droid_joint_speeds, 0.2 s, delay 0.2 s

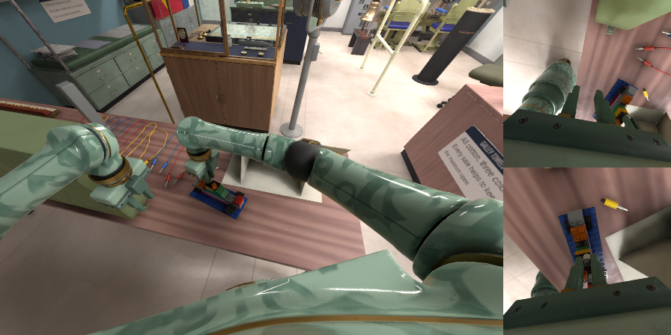R joints 68 -5 -74 60 94 -112 48, 493 54 117, 0 0 -100, 76 -65 0, 14. L joints 57 48 -56 120 120 -134 -5, 395 221 194, -1 0 -100, 90 -44 -1, 28. Torso joints 384. Base. Camera 124 -17 614, 60 -14 -79, -23 -97 0

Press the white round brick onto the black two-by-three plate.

[0.00, 0.00, 0.00, 0.00, 0.00, 0.00, 0.01, 0.74, 0.00, 0.00, 0.00, 0.01, 0.00, 0.00, 0.01, 0.74, 0.000, 0.000, 0.000, 0.00]
